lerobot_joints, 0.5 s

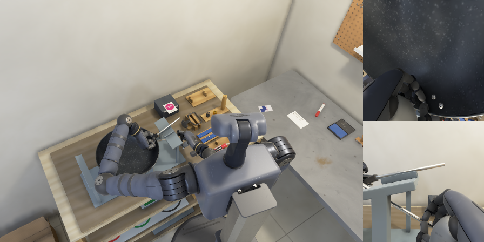R joints 4 12 -48 106 -44 -29 91, 486 76 106, 49 64 -59, 83 -13 55, 0, tips 17 41 105, 19 56 107, 7 45 63, -11 43 56, -22 42 51. L joints 44 52 -43 97 103 -98 164, 460 194 181, 11 -87 -48, 69 -28 66, 0, tips 18 -36 105, 19 -55 107, 7 -44 67, -10 -41 60, -21 -41 54. Torso joints 730. Base. Camera -417 386 1478, 58 -22 -78, -33 -94 2
{"right_j1.pos": 3.7, "right_j2.pos": 12.1, "right_j3.pos": -47.7, "right_j4.pos": 105.8, "right_j5.pos": -43.6, "right_j6.pos": -29.3, "right_j7.pos": 91.1, "right_grip.pos": 0, "right_thumb_x.pos": 17.5, "right_thumb_y.pos": 41.4, "right_thumb_z.pos": 105.3, "right_index_x.pos": 18.7, "right_index_y.pos": 55.5, "right_index_z.pos": 107.2, "right_middle_x.pos": 6.9, "right_middle_y.pos": 44.9, "right_middle_z.pos": 62.9, "right_ring_x.pos": -10.5, "right_ring_y.pos": 43.2, "right_ring_z.pos": 56.3, "right_little_x.pos": -22.1, "right_little_y.pos": 42.0, "right_little_z.pos": 51.2, "left_j1.pos": 44.4, "left_j2.pos": 51.7, "left_j3.pos": -43.3, "left_j4.pos": 97.4, "left_j5.pos": 103.2, "left_j6.pos": -98.2, "left_j7.pos": 163.7, "left_grip.pos": 0, "left_thumb_x.pos": 17.8, "left_thumb_y.pos": -35.5, "left_thumb_z.pos": 105.4, "left_index_x.pos": 19.2, "left_index_y.pos": -55.2, "left_index_z.pos": 107.1, "left_middle_x.pos": 6.7, "left_middle_y.pos": -44.1, "left_middle_z.pos": 67.2, "left_ring_x.pos": -9.6, "left_ring_y.pos": -40.5, "left_ring_z.pos": 59.8, "left_little_x.pos": -21.3, "left_little_y.pos": -40.6, "left_little_z.pos": 54.1, "t1.pos": 729.6, "forward.pos": 0.0, "left.pos": 0.0, "turn_left.pos": 0.0}

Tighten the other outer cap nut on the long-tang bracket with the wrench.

{"right_j1.pos": 3.7, "right_j2.pos": 12.3, "right_j3.pos": -47.7, "right_j4.pos": 105.8, "right_j5.pos": -43.5, "right_j6.pos": -29.1, "right_j7.pos": 91.1, "right_grip.pos": 0, "right_thumb_x.pos": 21.2, "right_thumb_y.pos": 63.4, "right_thumb_z.pos": 91.2, "right_index_x.pos": 27.7, "right_index_y.pos": 25.6, "right_index_z.pos": 73.3, "right_middle_x.pos": 6.9, "right_middle_y.pos": 44.9, "right_middle_z.pos": 62.9, "right_ring_x.pos": -9.9, "right_ring_y.pos": 42.5, "right_ring_z.pos": 55.8, "right_little_x.pos": -21.7, "right_little_y.pos": 42.1, "right_little_z.pos": 51.2, "left_j1.pos": 38.1, "left_j2.pos": 59.2, "left_j3.pos": -41.2, "left_j4.pos": 113.7, "left_j5.pos": 85.0, "left_j6.pos": -82.9, "left_j7.pos": 141.9, "left_grip.pos": 0, "left_thumb_x.pos": 18.2, "left_thumb_y.pos": -38.6, "left_thumb_z.pos": 104.1, "left_index_x.pos": 19.5, "left_index_y.pos": -51.4, "left_index_z.pos": 105.9, "left_middle_x.pos": 6.7, "left_middle_y.pos": -44.1, "left_middle_z.pos": 66.6, "left_ring_x.pos": -9.7, "left_ring_y.pos": -41.0, "left_ring_z.pos": 58.8, "left_little_x.pos": -20.4, "left_little_y.pos": -40.5, "left_little_z.pos": 54.5, "t1.pos": 729.6, "forward.pos": 0.0, "left.pos": -0.1, "turn_left.pos": 0.0}
